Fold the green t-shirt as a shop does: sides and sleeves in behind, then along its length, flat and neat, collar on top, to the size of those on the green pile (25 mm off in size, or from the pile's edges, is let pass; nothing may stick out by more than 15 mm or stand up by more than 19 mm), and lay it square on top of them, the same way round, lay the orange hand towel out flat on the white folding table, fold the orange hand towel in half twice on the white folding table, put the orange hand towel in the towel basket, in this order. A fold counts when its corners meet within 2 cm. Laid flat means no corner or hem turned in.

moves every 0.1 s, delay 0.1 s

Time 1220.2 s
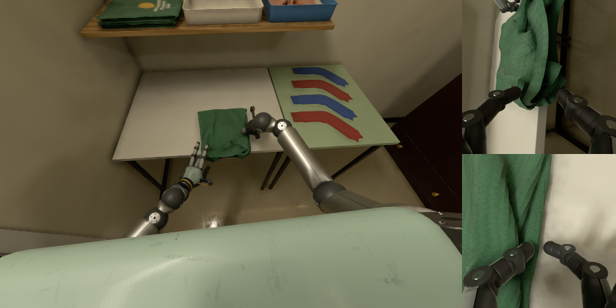C559 R525669389489585552597497526013t500484645i523598632m500515647r477599633e577623285 L471663337538541583505588454040t500530645i523397629m500472647r477398629e402625213 E494559

R503499500500500501500i500503498m500502500
hold
Rr500503497
hold
Rr500504496
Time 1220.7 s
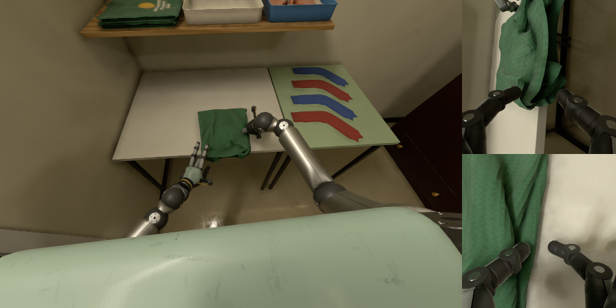C559 R526669390488585552597498526020t500480645i523602630m500518647r477600631e577623284 L471663337538541583505588454040t500530645i523397629m500472647r477398629e402625213 E494559

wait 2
R500494498
R500489498
R499486497
R499486496499500499500
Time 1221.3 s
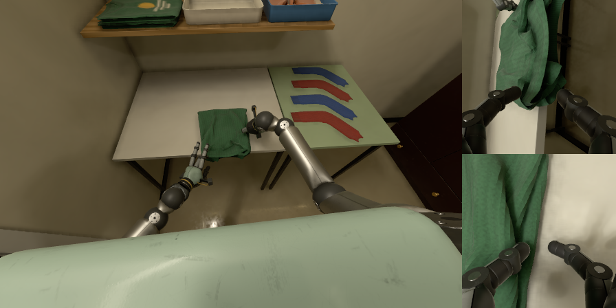C559 R526666389488584552597498526020t500480645i523602630m500518647r477600632e576624284 L471663337538541583505588454040t500530645i523397629m500472647r477398629e402625213 E494559

R500486495500499499500
R499486494501498499500e497501500
R500487492501497499500e499501498
R499486491501496499500e498502496
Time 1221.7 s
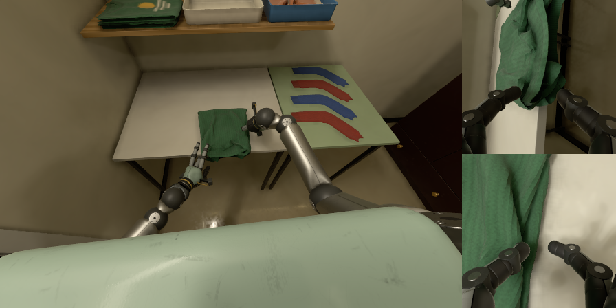C559 R525661387488585552596496527020t500480645i523602630m500518647r477600632e574625283 L471663337538541583505588454040t500530645i523397629m500472647r477398629e402625213 E494559

R499488489502496499500
R498490489502496499500
R499491489501496500500
R499492490501497500500
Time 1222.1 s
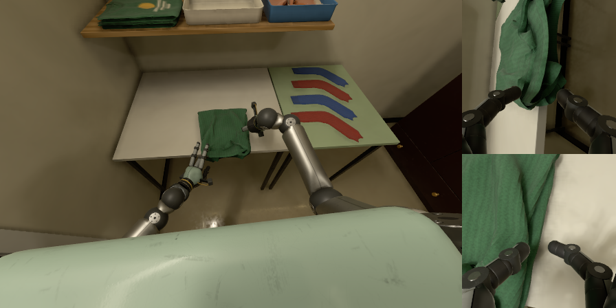C559 R525656383486583554594494534020t500480645i523602630m500518647r477600632e573627280 L471664337538541583505588454040t500530645i523397629m500472647r477398629e402625213 E494559

R499495494
R500498497
hold
hold
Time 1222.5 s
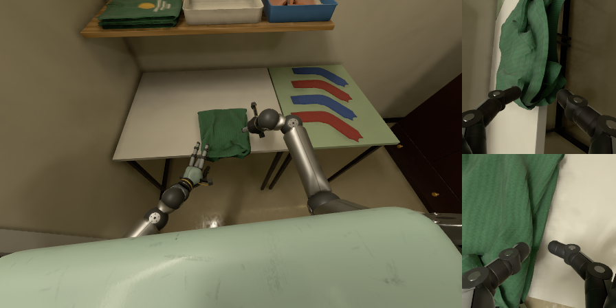C559 R525654381485583554593494535020t500480645i523602630m500518647r477600632e572627279 L471664337538541583505588454040t500530645i523397629m500472647r477398629e402625213 E494559

R501497494503495499500t500499500m500501500 L500500499501500499500t500501500m500499500
R501495488506491498500t500495500m500505500 L500500499502501499500t500505500m500495500
R501495484508490498500t500492500m500508500 L501500498502502500500t500508500m500492500
R501496484508490498500t500489500m500511500 L501500499503502500500t500511500m500489500
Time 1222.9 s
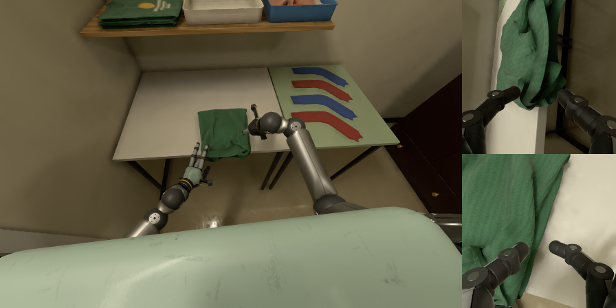C559 R525653378482580557590490542024t500478645i523602630m500520647r477600632e576627276 L471664337539539583506589455044t500532645i523397629m500470647r477398629e402625213 E494559

R501496484508489498500t500488500m500512500 L501501499503501499500t500512500m500488500
R501496485508488498500t500487500m500512500 L500501499503501499500t500512500m500489500
R501497485508488498500t500487500m500512500 L500501499503502500500
R500497485509488498500t500487500m500512500 L500501499502502500500
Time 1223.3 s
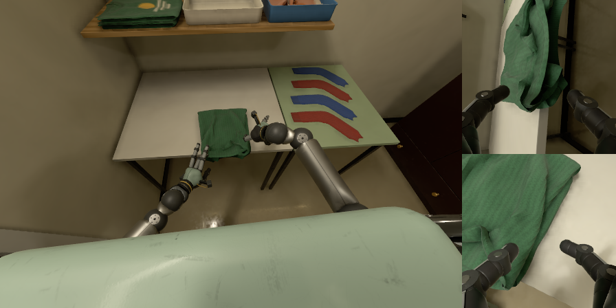C559 R525651371475574563581481555050t500466645i523602630m500533647r477600632e590625270 L471664337541536584505591459069t500544645i523397629m500457647r477398629e401624213 E494559

R500497485509488498500t500488500m500511500 L501501499503502499500
R501497485509488498500e528489485 L501501499503502499500
R500499485510487497500 L500501499503501499500m500499500
R500500486510488495500 L500501499503501499500
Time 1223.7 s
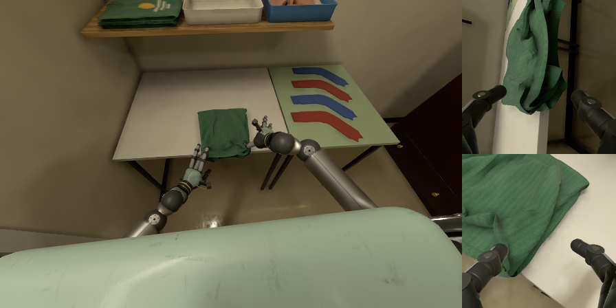C559 R524650365465566567569470566074t500454645i523602630m500545647r477600632e602621263 L472665337544532584505592462075t500547645i523397629m500455647r477398629e401624213 E494559

R499500487511489492500 L501502498503502500500
R499500488512491490500 L501501499504503500500
R498501488512492489500 L500501499504502500500
R498503487511492489500 L500502499504502500500
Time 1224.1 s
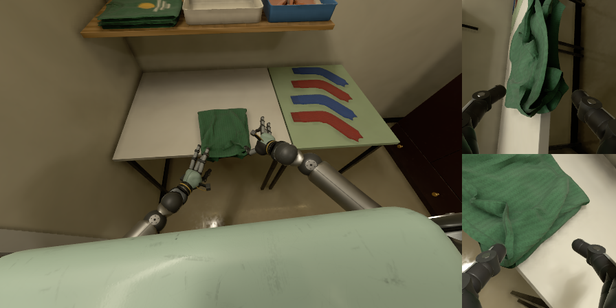C559 R524651360462559571553451569076t500452645i523602630m500546647r477600632e609618257 L472666337547527584504594467075t500547645i523397629m500454647r477398629e400624214 E494559

R498503488512491489500 L501502498503502500500
R498504488512491488500 L500502499503502500500
R498505489512492488500 L500502499504502500500
R497505490512492489500 L500502499504502500500
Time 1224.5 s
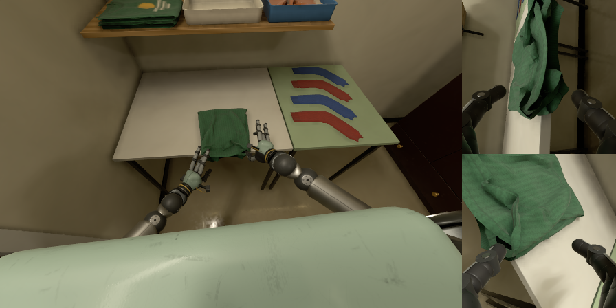C559 R523652355462552577532429563076t500452645i523602630m500546647r477600632e612617251 L472667337549522584503596473075t500547645i523397629m500454647r477398629e400624214 E494559

R497505489512492488500 L501502499504502499500
R498505490512492488500 L501501499504502499500
R498506490512492489500 L501501499503502500500
R497506490511492490500 L500501499503502500500
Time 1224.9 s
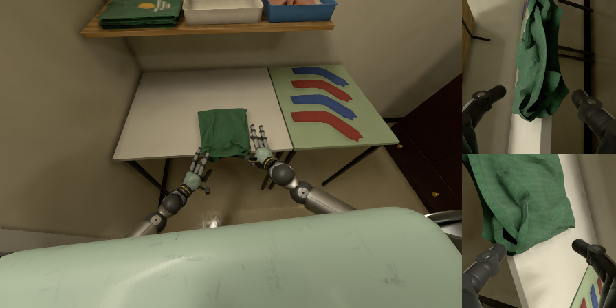C559 R522655351461545581511415552076t500452645i523602630m500546647r477600632e612616247 L473668337552518584503597478075t500547645i523397629m500454647r477398629e400624215 E494559

R497506491511492490500 L500502499503502500500
R497507491511494490500 L500502499503501500500
R497508491511499494500 L501501499503501500500
R497509491512504498500 L501501498503502500500
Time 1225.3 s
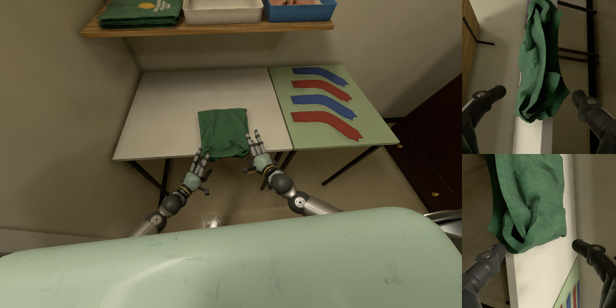C559 R521658347460536584496407538076t500452645i523602630m500546647r477600632e610618243 L473668337554514583502598482075t500547645i523397629m500454647r477398629e400625216 E494559

R496512491512506499500 L500501499503502500500
R496513491512507499500 L500502499503501500500
R496514492512507500500 L501502499503501500500
R497515492512507500500 L501501499503502500500
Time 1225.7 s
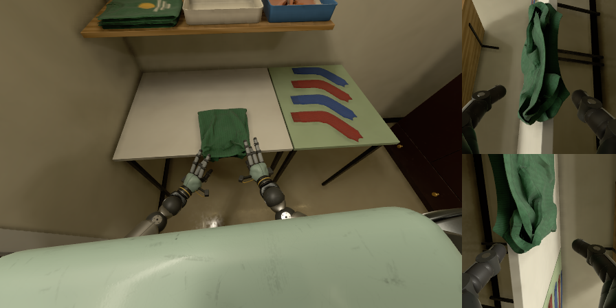C559 R519663344469520593498402521076t500452645i523602630m500546647r477600632e600625236 L473669337556510582502599486075t500547645i523397629m500454647r477398629e401625217 E494559

R497515493511507500500 L501501499503502500500
R497514493510507500500 L500501499502501500500
R498509495506504500500 L500500499
R499503497
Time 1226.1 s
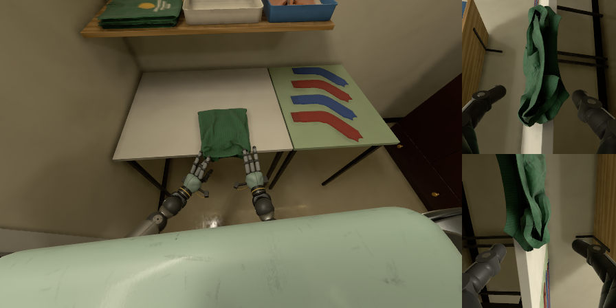C559 R518669342477508597499400508076t500452645i523602630m500546647r477600632e590629233 L473670337557508582502599489075t500547645i523397629m500454647r477398629e401625218 E494559

hold
R500499499500500500500
hold
hold
L501499499
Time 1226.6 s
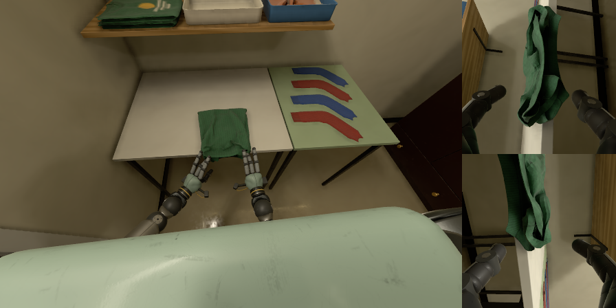C559 R518669342477507597499400507076t500452645i523602630m500546647r477600632e588629232 L473670337557508582502599489075t500547645i523397629m500454647r477398629e401625218 E494559

hold
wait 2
R500500500 L501499500
R501500501 L501499501 B499500500
R501499502 L501499502 B498500501
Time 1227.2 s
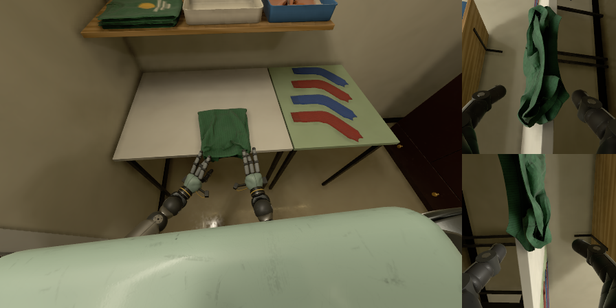C559 R518669342477507597499400507076t500452645i523602630m500546647r477600632e588629232 L474670337557508582502599489075t500547645i523397629m500454647r477398629e401625218 E494559

R502499502 L501499503 B496501502
R502499503 L502499504500501500500 B495501502
R502499505500501500500 L502499505 B494501502
R503499507 L503499507 B493501503
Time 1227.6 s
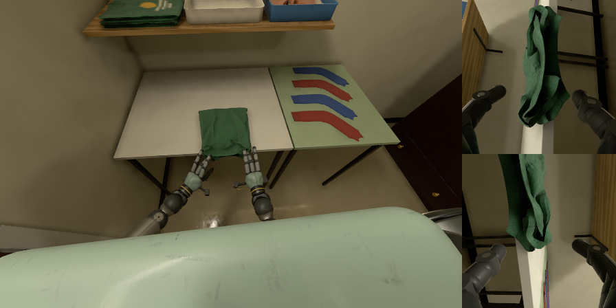C559 R519669344477507597499400507076t500452645i523602630m500546647r477600632e588630233 L474670339558508581502599489075t500547645i523397629m500454647r477398629e402626220 E494559

R504499508 L504500509 B491501504
R504499508500501500500 L503499509500501500500 B491501504
R504499508 L504499509 B490501504
R504499509500501500500 L504499511500501500500 B489501504
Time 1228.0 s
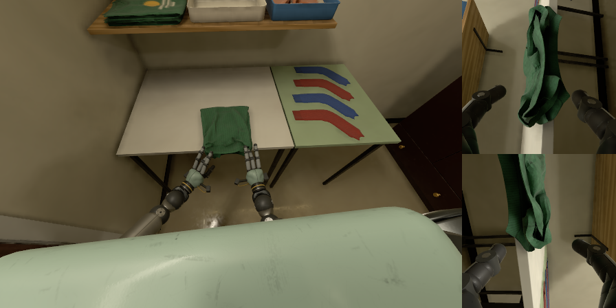C559 R520669347479507597499400507076t500452645i523602630m500546647r477600632e588630235 L475670343558508581502599489075t500547645i523397629m500454647r477398629e402627224 E494559

R505499511 L505500512500501500500 B487502505
R505499511500501500500 L505499513501501500500 B487502505
R505499512 L505499513500501500500 B486502505
R506499513500501500500 L505499515500501500500 B485502506
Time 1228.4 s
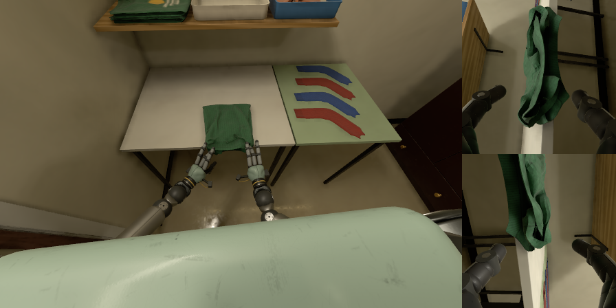C559 R522669352480507598499400507076t500452645i523602630m500546647r477600632e588630238 L478670348560507580502599490075t500547645i523397629m500454647r477398629e405628229 E494559

R507499513500502500500e500501511 L506499515500501500500 B485502506
R506499513 L506499516500502500500 B485502506
R507500514500501500500 L506499517 B484502507
R507499514500501500500 L506499517500501501500 B484502507
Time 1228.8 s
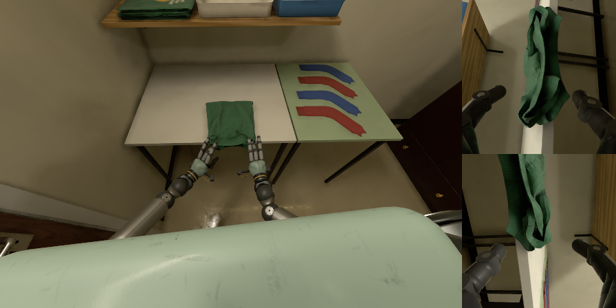C559 R525669358482507598499400507076t500452645i523602630m500546647r477600632e587631242 L480670355561507579502599490075t500547645i523397629m500454647r477398629e407629236 E494559

R506498514501501500500 L507499516500501501500 B483502507
R507499515500502500500 L507499516500501500500 B483502507
R507499514 L507500516500502500500 B483502507
R507499514500501500500 L507499517 B483502507
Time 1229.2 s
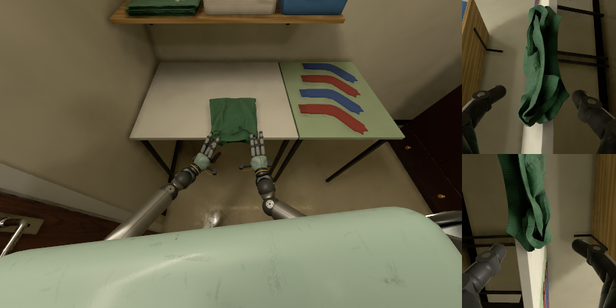C559 R528668365484507598500400507076t500452645i523602630m500546647r477600632e586631246 L483670363563507578501599490075t500547645i523397629m500454647r477398629e410630243 E494559

R508500514500501500500 L506499517500501500500 B483502506
R507499515500502500500 L507499516 B484502506
R507499514 L507499516500501500500 B484502507
R507499513500501500500 L507499516500502500500 B484502507
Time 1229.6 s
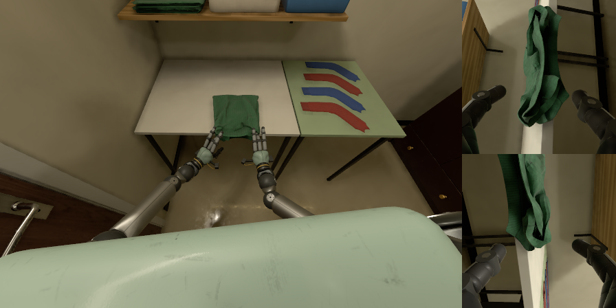C559 R531669372486507599500400507076t500452645i523602630m500546647r477600632e585631249 L487670371564507576501599490075t500547645i523397629m500454647r477398629e414629252 E494559

R507499513500501500500 L506499515 B484502506
R506499512500501500500 L507499513 B485502506
R506499512500501500500 L507499513500501500500 B486502506
R506499511500501500500 L506499513 B487502505
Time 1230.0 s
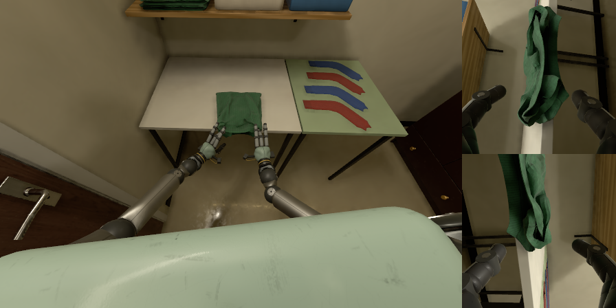C559 R534669378487507599500400507076t500452645i523602630m500546647r477600632e585631253 L489670377565507575501599490075t500547645i523397629m500454647r477398629e417628258 E494559

R506499511500501500500 L505499513500501500500 B487502505
R506499510500501500500 L505499512 B488501505
R505499508 L505498510500501500500 B489501505
R504499508500501500500 L505498509 B490501504
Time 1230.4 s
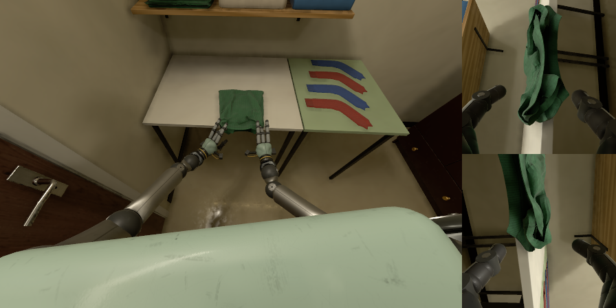C559 R537669382489507599500400507076t500452645i523602630m500546647r477600632e584631256 L492670383567507574501599490075t500547645i523397629m500454647r477398629e421627264 E494559

R504499507 L503499508 B491502503
R503499506500501500500 L503500507500501500500 B492501503
R503499505 L503500506 B493501503
R502499504 L503499505 B494501503
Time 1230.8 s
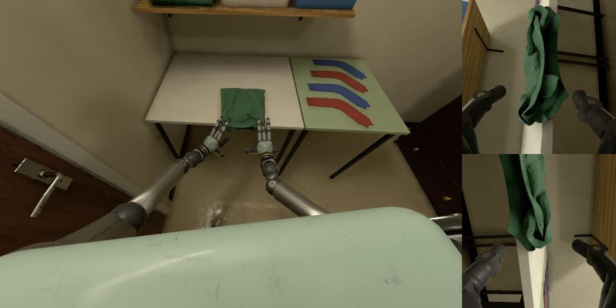C559 R538669386490507599500400507076t500452645i523602630m500546647r477600632e583631257 L493670386568507573501599490075t500547645i523397629m500454647r477398629e423625269 E494559

R503499503 L503499503 B495501502
R502499502 L501499502 B497500501
R501499501 L501498502 B498500501
hold
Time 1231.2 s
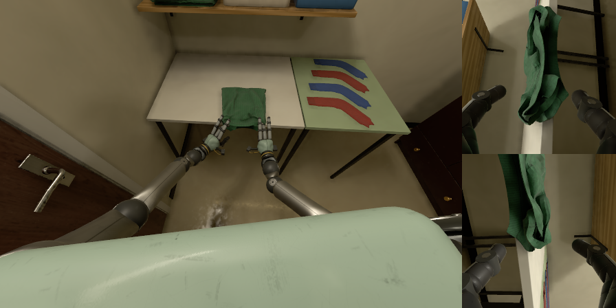C559 R539669387490507599500400507076t500452645i523602630m500546647r477600632e583631259 L494670388568507573501599490075t500547645i523397629m500454647r477398629e425624271 E494559

hold
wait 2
L500498499
R500498499e502504501 Le499504500
Re503506500 Le497507499
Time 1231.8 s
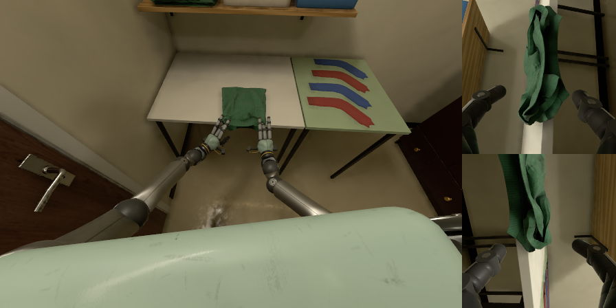C559 R539669387490507599500400507076t500452645i523602630m500546647r477600632e583631258 L494669388568507573501599490075t500547645i523397629m500454647r477398629e425625271 E494559

Re504508500 Le496509498
Re504509500 Le496511498
Re505511500 Le495513498
Re506513500 Le494514498
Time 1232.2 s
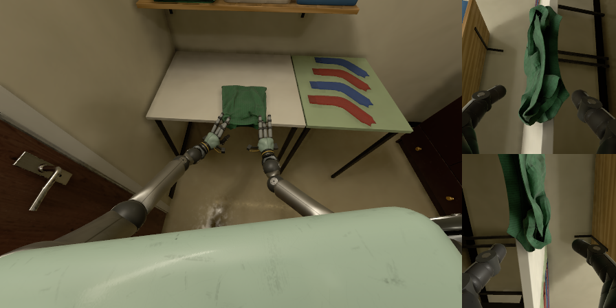C559 R539665387490507599500400507076t500452645i523602630m500546647r477600632e585630258 L494666388568507573501599490075t500547645i523397629m500454647r477398629e423625269 E494559

Re506514500 Le494516498
Re506515500 Le494517497
Re507516500 Le493518498
Re507517500 Le493519498
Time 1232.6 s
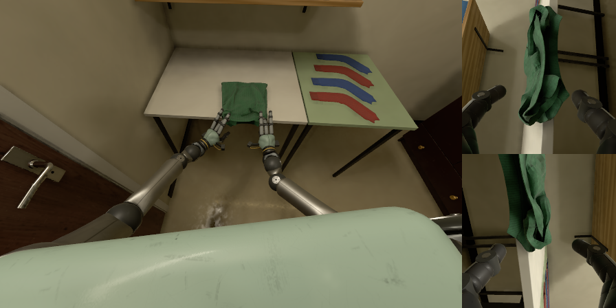C559 R539657387490507599500400507076t500452645i523602630m500546647r477600632e589630257 L494658388568507573501599490075t500547645i523397629m500454647r477398629e419626267 E494559

R500498500e507518501 L500498500e494519499
Re506518501 Le494520499
Re506518501 Le494520499
Re506518501 Le495519500
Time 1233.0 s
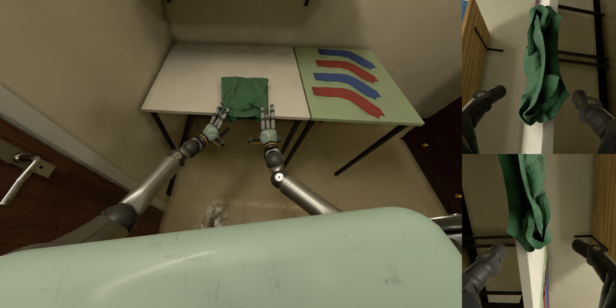C559 R539648387490507599500400507076t500452645i523602630m500546647r477600632e592629257 L494649388568507573501599490075t500547645i523397629m500454647r477398629e416626266 E494559

Re505518502 Le495519500
R500499499e505518502 Le495519501
Re505518502 L500499499e495519501
Re504518503 Le496519502
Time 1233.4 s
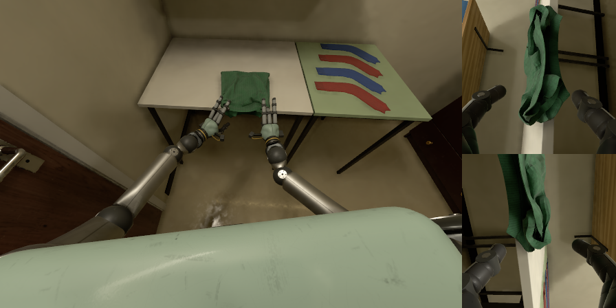C559 R539639387490507599500400507076t500452645i523602630m500546647r477600632e594628258 L494640388568507573501599490075t500547645i523397629m500454647r477398629e414625266 E494559

Re504518503 Le496518502
Re504518503 Le496518503
Re504518504 Le496518503
Re503518504 Le496518503
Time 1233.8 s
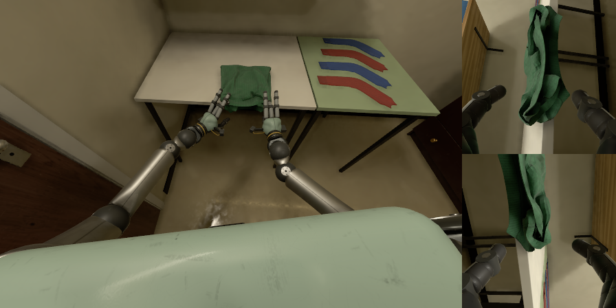C559 R539631387490507599500400507076t500452645i523602630m500546647r477600632e596626258 L494632388568507573501599490075t500547645i523397629m500454647r477398629e412623266 E494559

Re502517504 L500500499e497516503
R500500499e502514503 Le498513503
Re501511503 Le499510503
Re501509503 Le499508503
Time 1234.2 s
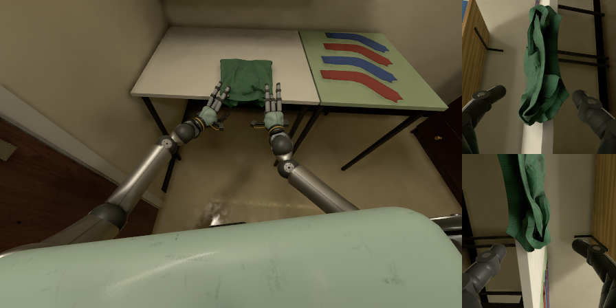C559 R539622387490507599500400507076t500452645i523602630m500546647r477600632e597625260 L494623388568507573501599490075t500547645i523397629m500454647r477398629e411622267 E494559

hold
Re500505502 Le500504502
hold
hold
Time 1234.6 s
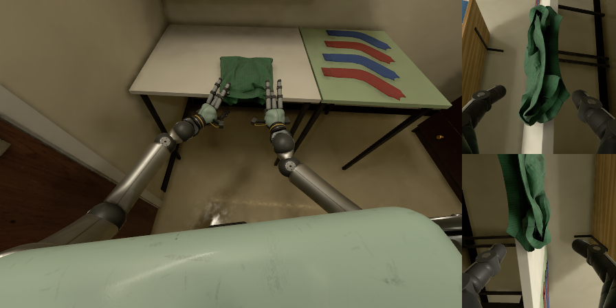C559 R539619387490507599500400507076t500452645i523602630m500546647r477600632e598624260 L494620388568507573501599490075t500547645i523397629m500454647r477398629e410622268 E494559

hold
hold
R498503499502502500500t500498500m500503500 L500502499502501500500t500503500m500497500
R497506498504504500500t500494500m500506500 L500503499505502500500t500506500m500494500
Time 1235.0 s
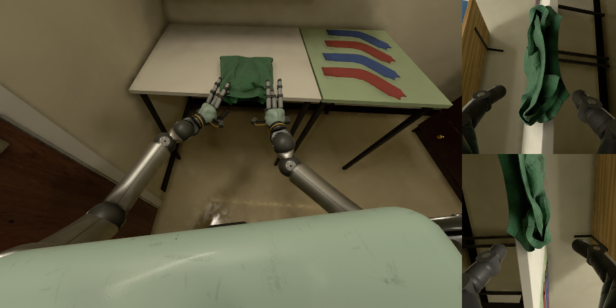C559 R539619387491507599500400507076t500452645i523602630m500546647r477600632e597625260 L494620388568507573501599490075t500547645i523397629m500454647r477398629e410621268 E494559

R497508498505505500500t500491500m500509500 L500504498506502500500t500509500m500491500
R497507498505506500500m500508500 L501504498506503500500t500509500m500492500
R497507498505506500500t500494499 L502504498505503500500
R497507498506507500500 L502504499506503500500
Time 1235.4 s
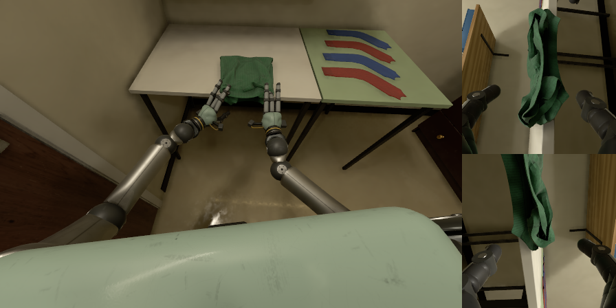C559 R538623387498500600500400500092t500445645i523602630m500554647r477600632e589629259 L495622388571501571500600498092t500555645i523397629m500446647r477398629e410621268 E494559

R496508498506507500500 L501505499507503500500
R496508498506507500500t500499500 L501506499507503500500
R497507499507507500500 L501506500507503500500
R498507500507508500500 L502507500507503500500
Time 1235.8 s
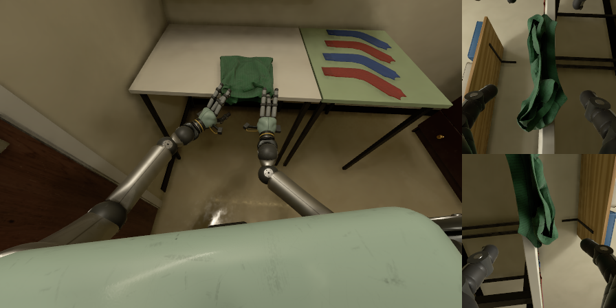C559 R537626387507492599500400492095t500443645i523602630m500556647r477600632e581631259 L495624388573495568500600507095t500557645i523397629m500444647r477398629e411621269 E494559

R498507500506508501500 L502508499507503500500
R497507501506508501500 L502508501507503500500
R497507504505509501500 L501508508506503500500
R498506507504509501500 L502508514506502500500
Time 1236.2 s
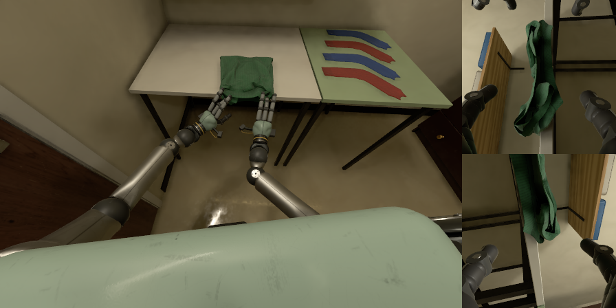C559 R537629387519482597499402482096t500442645i523602630m500556647r477600632e569633260 L496628388576488564501598518096t500558645i523397629m500444647r477398629e413621271 E494559

R499505509504508501500 L503506517504501500500
R499504510504507502500 L502504517503501500500
R499502512502505501500 L502501515
R500501514 L501500514
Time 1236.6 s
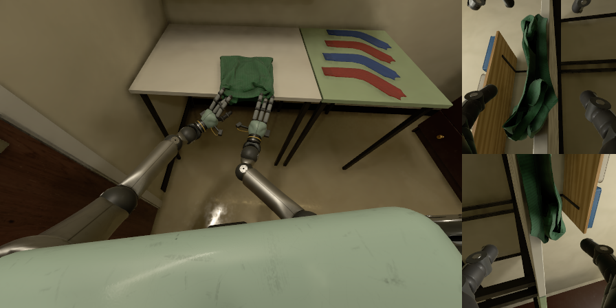C559 R536631391530477592499403476096t500442645i523602630m500556647r477600632e556633265 L497631395578484561502597524096t500558645i523397629m500444647r477398629e418617280 E494559

R502500516 L501499514
R502499517 L501500513
R501499511 L501499508
hold
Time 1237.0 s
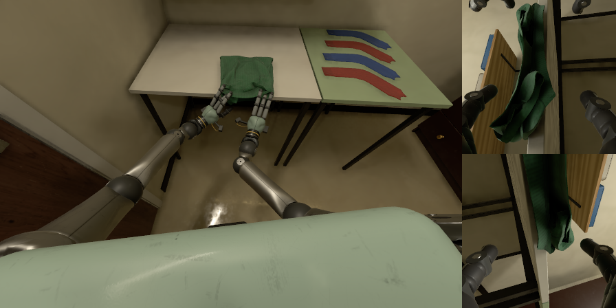C559 R537632398532477592498403476096t500442645i523602630m500556647r477600632e552631272 L498631402578483560502597525096t500558645i523397629m500444647r477398629e422613286 E494559

hold
hold
hold
hold
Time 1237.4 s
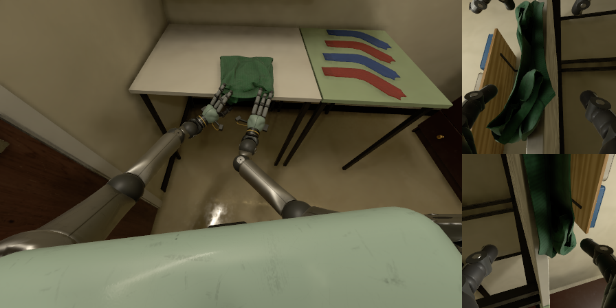C559 R537632399532477592498403476096t500442645i523602630m500556647r477600632e552631272 L498631402578484561501597524096t500558645i523397629m500444647r477398629e422613286 E494559

Rt500504500m500498500r500503497 L500498499t500494500m500503500
R500497499t500506500m500496500 L500497499t500493500m500504500
R500496499 L500496499
R500496499m500496500r500503497 L500496499t500497500m500504500
R501496499m500496500 L500496499m500504500
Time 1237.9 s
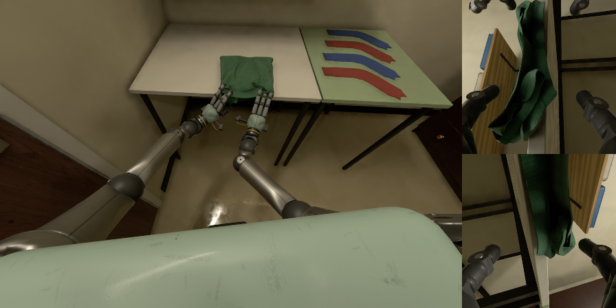C559 R537631399532477592498403476088t500447645i523602630m500553647r477599632e552631272 L498630402578484561501597525087t500552645i523397629m500448647r477398629e422613286 E494559

R501496500m500496500 L501496499m500504500
R500497500t500502500m500496500 L501496499t500498500m500504500
R500496499t500503500m500496500 L500496499t500497500m500504500
R500496499t500504500m500496500 L500496499t500496500m500505500
